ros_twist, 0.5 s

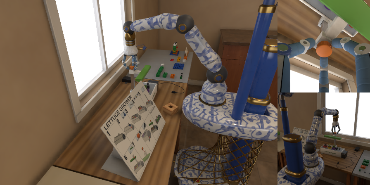R 581 -22 257, 0 -1 -100, -6 100 -1, 37, tips 0 -27 146, 22 13 146, -22 13 146. Base. Camera 168 1067 757, 28 -81 -52, -95 -30 -4

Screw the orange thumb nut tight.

twist: {linear: {x: 0.000, y: 0.000, z: -0.001}, angular: {x: 0.00, y: 0.00, z: -0.02}}
gripper: {position: 0.027}
thumb: {thumb_x: 0.000, thumb_y: 0.012, thumb_z: 0.000}
index: {index_x: -0.008, index_y: -0.006, index_z: 0.000}
middle: {middle_x: 0.007, middle_y: -0.006, middle_z: 0.001}
cmd_vel: {linear: {x: 0.000, y: 0.000}, angular: {z: 0.000}}
